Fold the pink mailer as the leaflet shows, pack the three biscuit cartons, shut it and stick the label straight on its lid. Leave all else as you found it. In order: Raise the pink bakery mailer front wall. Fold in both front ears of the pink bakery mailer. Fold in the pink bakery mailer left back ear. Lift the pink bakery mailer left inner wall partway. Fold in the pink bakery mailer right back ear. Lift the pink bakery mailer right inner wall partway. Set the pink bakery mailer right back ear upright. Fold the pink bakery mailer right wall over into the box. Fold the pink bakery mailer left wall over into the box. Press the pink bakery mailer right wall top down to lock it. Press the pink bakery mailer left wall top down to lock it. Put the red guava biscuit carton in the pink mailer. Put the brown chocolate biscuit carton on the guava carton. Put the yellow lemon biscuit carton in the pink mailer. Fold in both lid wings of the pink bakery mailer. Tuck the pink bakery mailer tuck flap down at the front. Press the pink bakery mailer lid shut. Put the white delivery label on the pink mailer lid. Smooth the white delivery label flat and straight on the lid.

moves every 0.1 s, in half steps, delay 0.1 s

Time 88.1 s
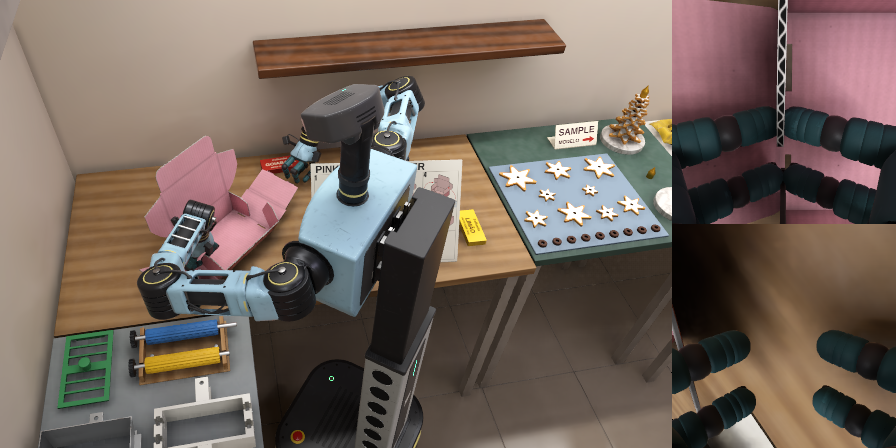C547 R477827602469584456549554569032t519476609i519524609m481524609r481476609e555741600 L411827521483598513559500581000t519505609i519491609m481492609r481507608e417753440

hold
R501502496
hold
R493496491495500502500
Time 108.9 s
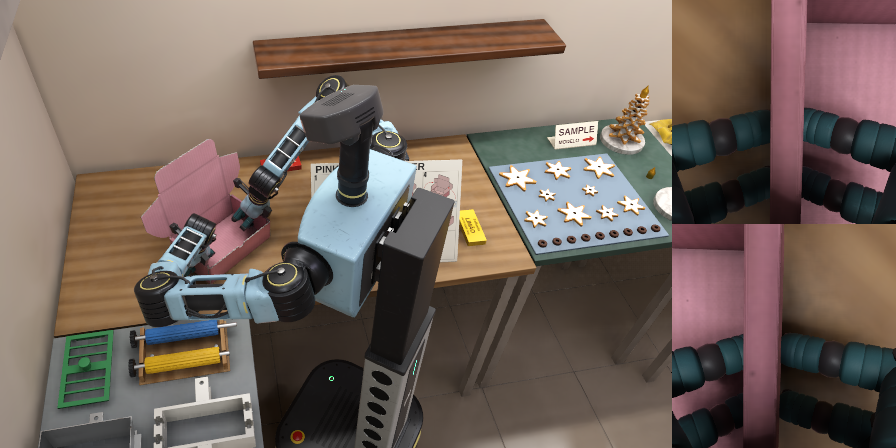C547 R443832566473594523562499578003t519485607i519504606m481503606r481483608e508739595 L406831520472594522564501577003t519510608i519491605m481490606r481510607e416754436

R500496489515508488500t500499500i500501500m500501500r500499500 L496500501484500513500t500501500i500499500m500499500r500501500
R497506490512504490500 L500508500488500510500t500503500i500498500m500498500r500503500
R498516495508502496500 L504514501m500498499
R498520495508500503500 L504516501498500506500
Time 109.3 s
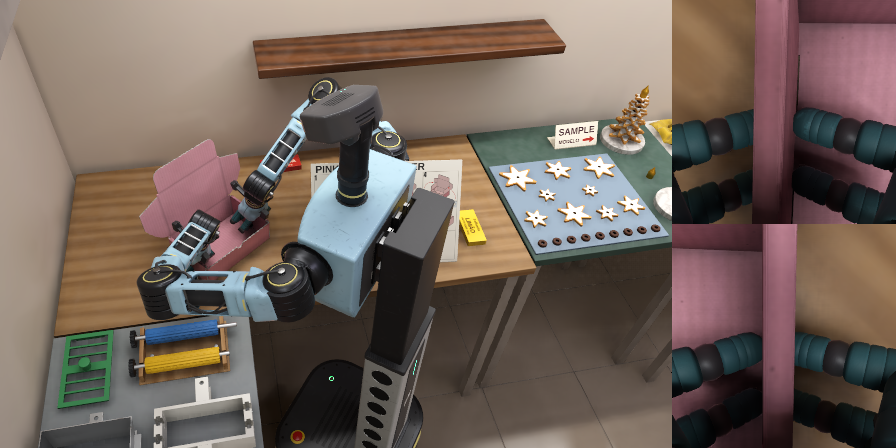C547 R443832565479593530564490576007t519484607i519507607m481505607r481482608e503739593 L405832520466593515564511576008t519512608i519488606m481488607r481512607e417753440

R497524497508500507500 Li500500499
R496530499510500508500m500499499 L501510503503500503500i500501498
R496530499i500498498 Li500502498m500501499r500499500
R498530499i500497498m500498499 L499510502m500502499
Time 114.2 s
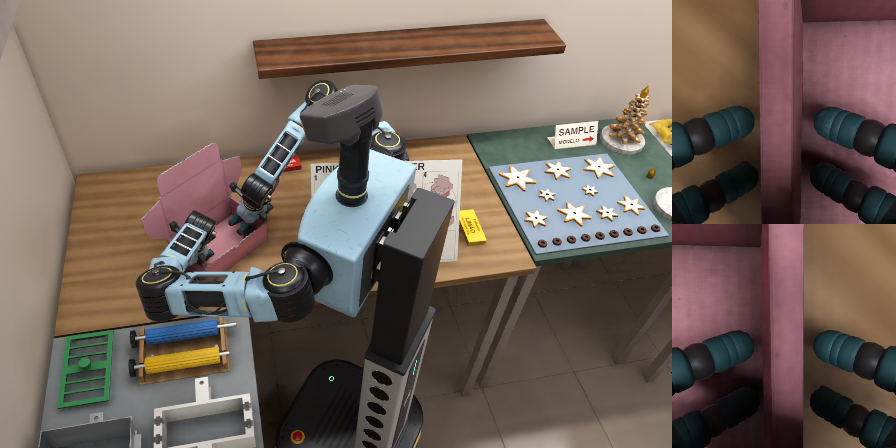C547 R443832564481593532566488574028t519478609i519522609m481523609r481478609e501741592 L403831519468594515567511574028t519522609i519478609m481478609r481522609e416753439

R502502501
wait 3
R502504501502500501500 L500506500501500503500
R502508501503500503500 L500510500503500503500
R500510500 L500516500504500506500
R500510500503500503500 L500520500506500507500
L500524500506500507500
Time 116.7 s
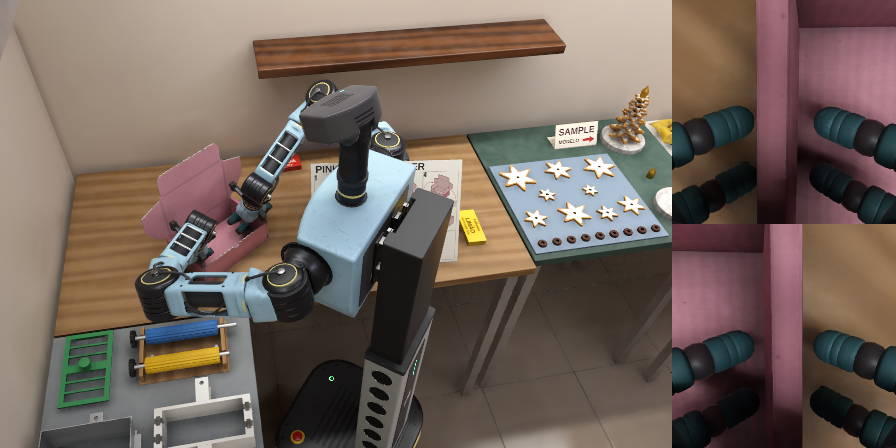C547 R442828564479593531566491574028t519478609i519522609m481523609r481478609e503738593 L403828520469593518566508574028t519522609i519478609m481478609r481523610e416751437

R514408486475502497500 L513408488499500474500
R546412498474502490500 L504412455493500474500
R577422511476500485500 L494422423486500474500
R572446513484500486500 L493444427
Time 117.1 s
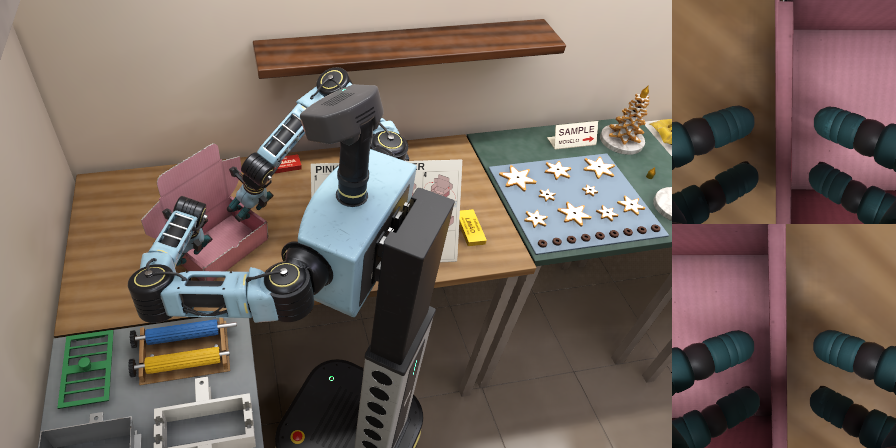C547 R446814563481596519567499574028t519478609i519522609m481523609r481478609e514731598 L404814516481597517567500574028t519522609i519478609m481478609r481522609e414744430

R548470509 L496468452
hold
L498498493497500497500
hold
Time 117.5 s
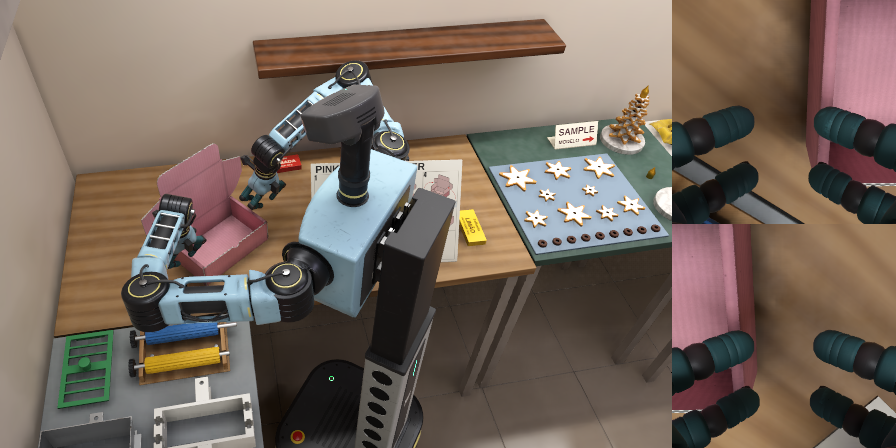C547 R454809564485598514567500574028t519478609i519522609m481523609r481478609e520730600 L404809509487598513567499574028t519522609i519478609m481478609r481522609e414742426

hold
R503498497
hold
hold
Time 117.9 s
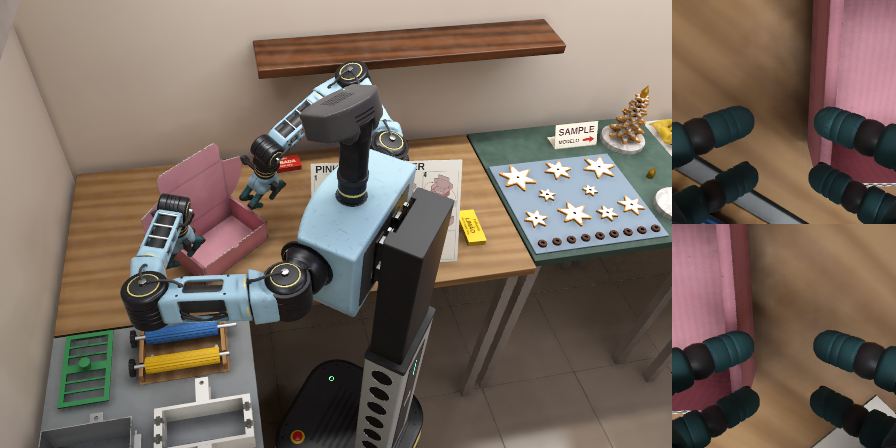C547 R454809564486598514567499574028t519478609i519522609m481523609r481478609e520730600 L404809509488598513567499574028t519522609i519478609m481478609r481522609e414742426

L501500498
R503498499
hold
hold
hold
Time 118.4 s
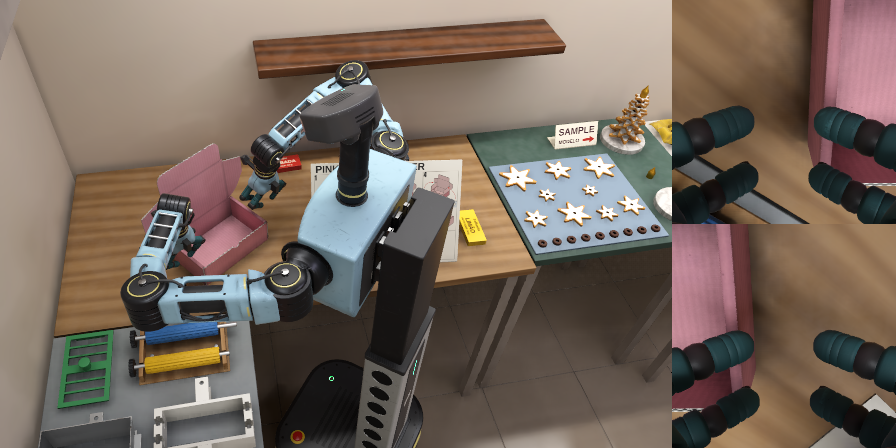C547 R454809564486598514567499574028t519478609i519522609m481523609r481478609e520730600 L404809509488598513567499574028t519522609i519478609m481478609r481522609e414742426

hold
R501500498t500498503i500502503m500501503r500498503
Rt500489513i500511513m500511513r500489513
Rt500475520i500527521m500527521r500473521
Rt500463518i500536519m500536519r500464519
Rt500468510i500533512m500533512r500467512
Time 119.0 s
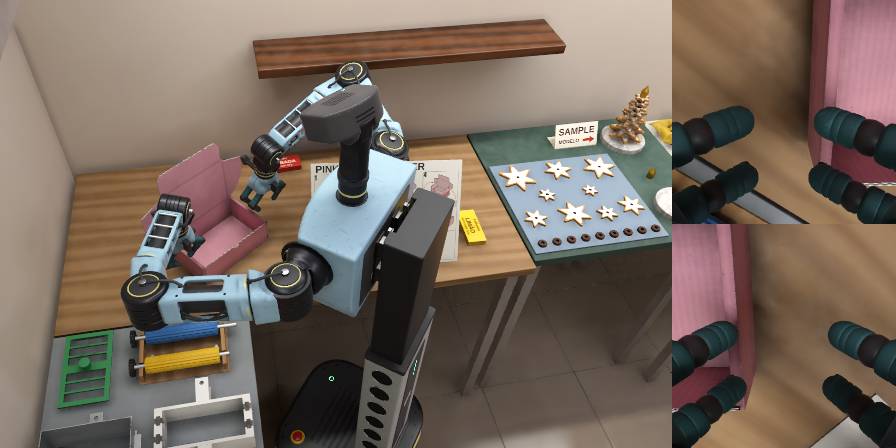C547 R454809564486598514567499574073t519454629i519544628m481544628r481457628e520730600 L404809509488598513567499574028t519522609i519478609m481478609r481522609e414742426

Ri500519504m500519504r500480504
Rt500492500i500511500m500511500r500489500
Rr500495499
hold
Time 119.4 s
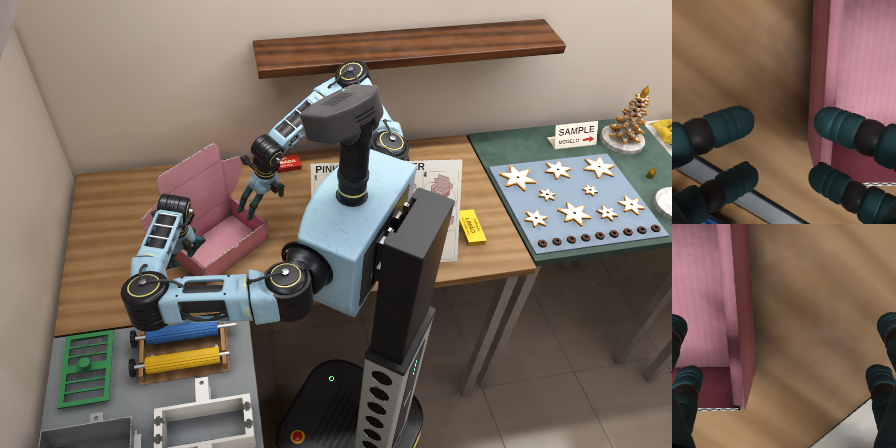C547 R454809564486598514567499574112t519434631i519565631m481565631r481435631e520730600 L404809509488598513567499574028t519522609i519478609m481478609r481522609e414742426

R507498509498516499500t500512500i500488500m500488500r500511500
R516500527492544499500i500488500
R523500542488570498500i500489500r500511500
R528500553484586496500t500510499i500490499m500490499r500510499e539506510
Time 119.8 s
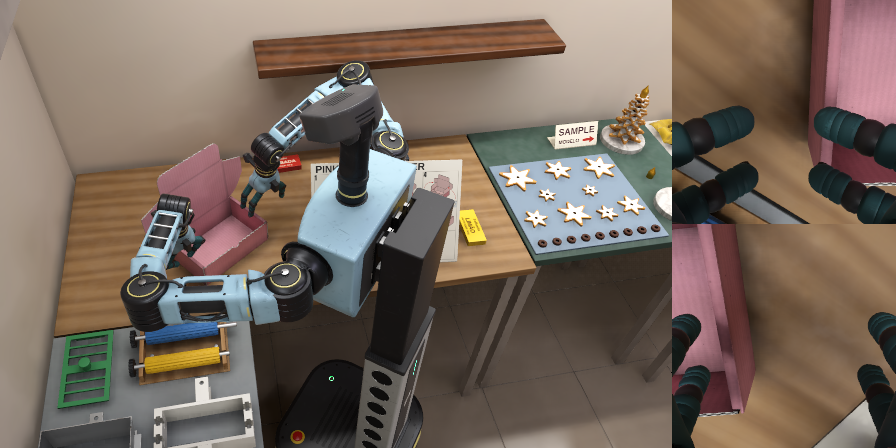C547 R456809567489599513579501561093t519446632i519555631m481554631r481445632e523731600 L404809509488598513567499574028t519522609i519478609m481478609r481522609e414742426

R528500557484594496500t500510500i500490500m500490500r500510500e540504508
R530500558484596496500t500503500i500495500m500495500r500504500e540504506
R529502560486596497500t500511500i500481500m500481500r500518500e540508506
R527502561487596500500t500502500i500496500m500496500r500503500
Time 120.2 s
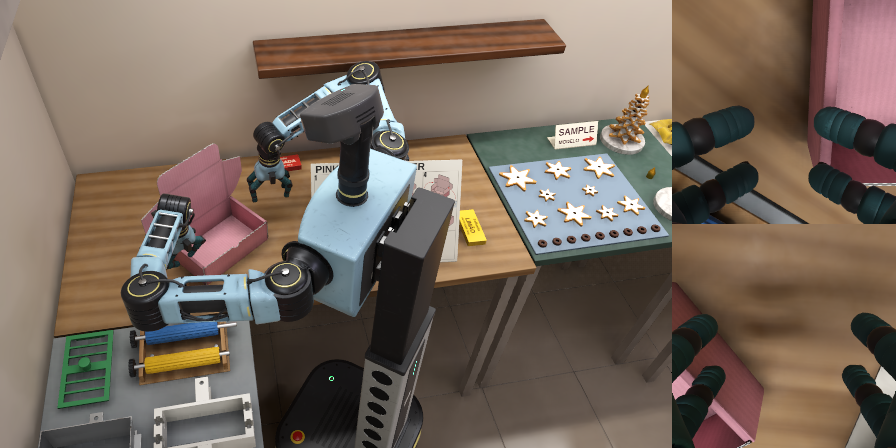C547 R460809575495600508598503520078t519453631i519547631m481547631r481452632e528732601 L404809509488598512567499574028t519522609i519478609m481478609r481522609e414742426

R525506565487596500500t500512499i500483499m500483499r500517499
R524512568490596498500t500498499i500505499m500506499r500496499
R518516573492594499500t500497500m500506500
R515520576496594501500i500509500m500509500
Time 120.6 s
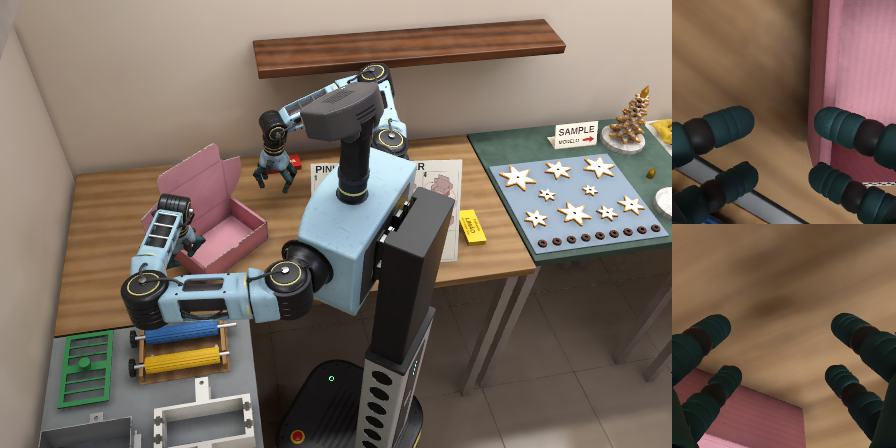C547 R464811588499600502592501461065t519458631i519539631m481540631r481460631e536734602 L404809509488598513567499574028t519522609i519478609m481478609r481522609e414742426

R512522577497596501500
R510524578499596502500
R508526582499596502500
R507526581500596500500e495506502
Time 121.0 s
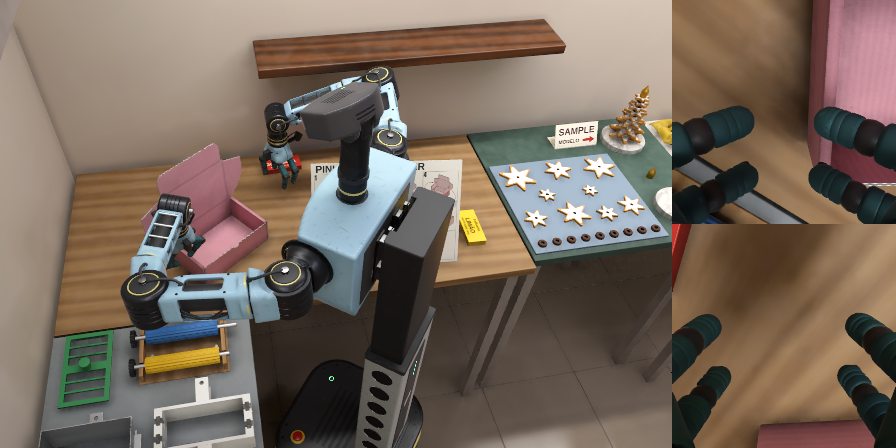C547 R465814599499600500564501423072t519455631i519544631m481544631r481456631e538736602 L404809509488598513567499574028t519522609i519478609m481478609r481522609e414742426

R507522569502580501500e491502501 Le499504502
R503514544502552501500
hold
hold
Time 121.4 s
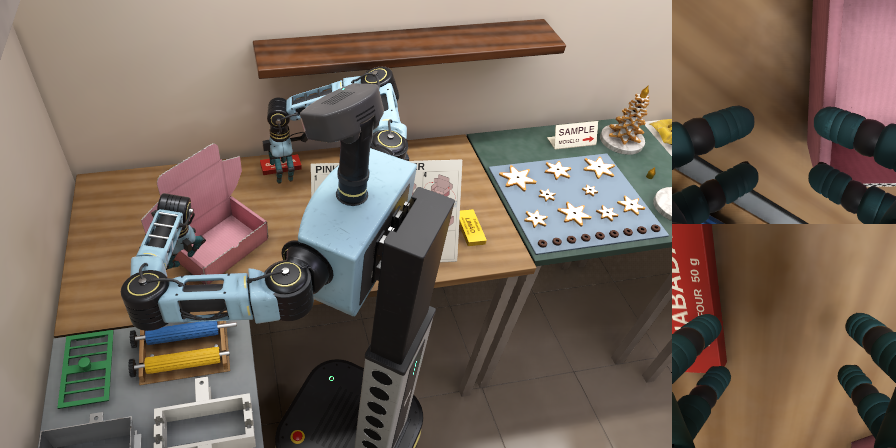C547 R466818609499600500528500404073t519455631i519544631m481544631r481456631e538736602 L404809509488598512567499574028t519522609i519478609m481478609r481522609e414742426

hold
hold
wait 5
R499506527500502500500
R494514557
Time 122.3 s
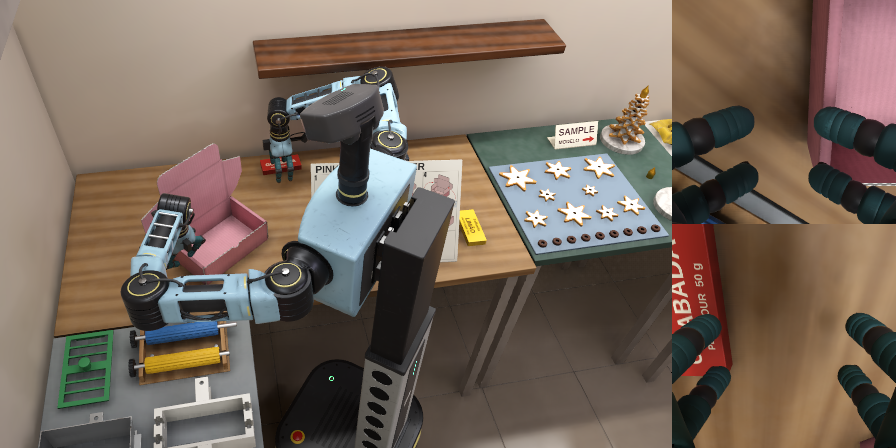C547 R466818610499600501527501404073t519455631i519544631m481544631r481456631e538736602 L404809509488598512567499574028t519522609i519478609m481478609r481522609e414742426

R491522582
R491524588500502500500
R495530577
R496534563
